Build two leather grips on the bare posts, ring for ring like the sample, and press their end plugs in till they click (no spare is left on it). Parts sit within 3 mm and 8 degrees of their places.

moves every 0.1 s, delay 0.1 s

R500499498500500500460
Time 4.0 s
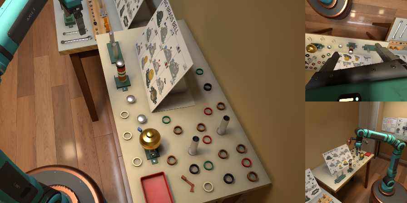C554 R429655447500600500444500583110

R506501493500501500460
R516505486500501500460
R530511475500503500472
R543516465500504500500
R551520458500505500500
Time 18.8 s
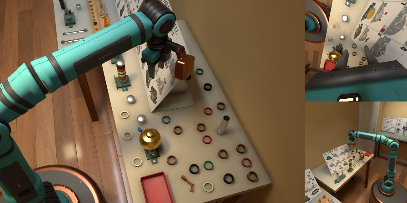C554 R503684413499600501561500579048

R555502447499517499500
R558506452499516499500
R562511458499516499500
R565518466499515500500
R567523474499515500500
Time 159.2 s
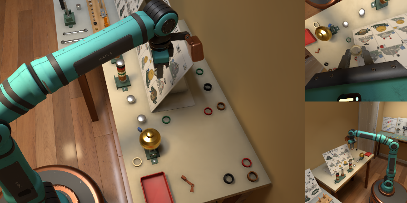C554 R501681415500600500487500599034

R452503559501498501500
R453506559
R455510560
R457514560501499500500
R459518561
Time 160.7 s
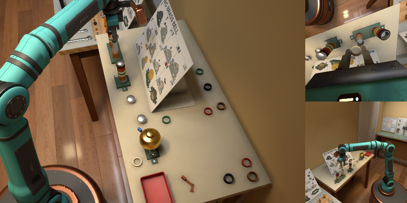C554 R456702483500600500482500598034

hold
hold
R500500499
R500499499
hold
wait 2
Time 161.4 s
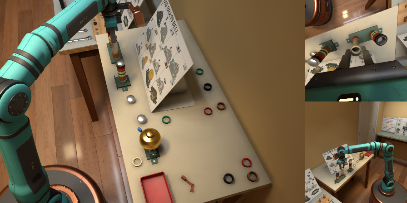C554 R454706486500600500482500598034

R501498497
hold
hold
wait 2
R500505499
R500511499
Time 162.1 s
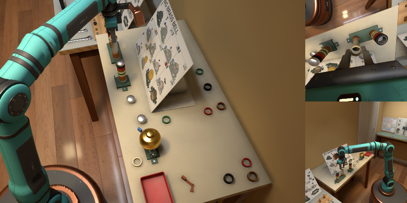C554 R454706486500600500482500598034

R500516499
R500520498
R500529498
R500539498
R500540499
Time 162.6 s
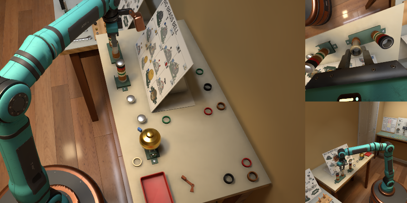C554 R454714486500600500482500598034

R499535499500500500500
R499522498
hold
hold
R500499499
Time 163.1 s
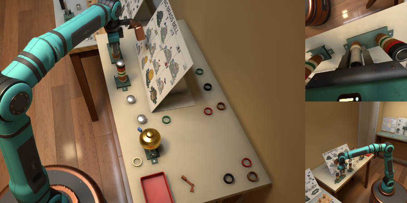C554 R454725486500600500482500598034

hold
hold
R500499499500500500516
hold
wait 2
R500491499
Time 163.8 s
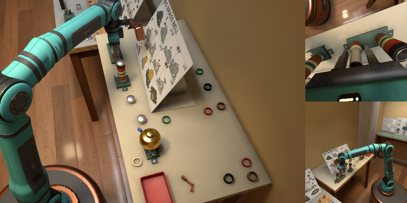C554 R454726486500600500482500598050

R500479499
R500463499500500500540
R499448498500500500540
R504441491500500500540
R512442478
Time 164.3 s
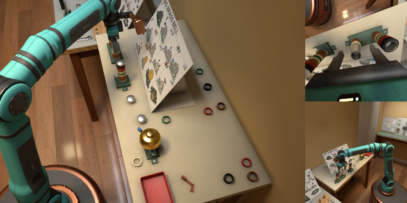C554 R454714486500600500482500598090

R522450464
R529459452
R532467444
R533474439
R532480435
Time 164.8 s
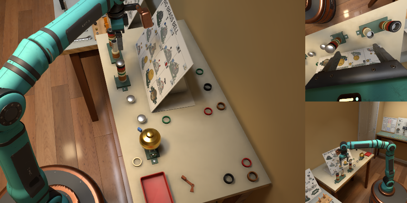C554 R463697470500600500482500598098

R529485433
R526490430
R523493429
R521496428
R520498428
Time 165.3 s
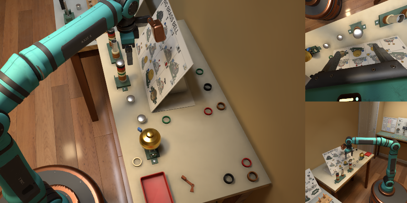C554 R474692444500600501482499598098

R519499427
R519499427
R519499427
R519500427
R519500428
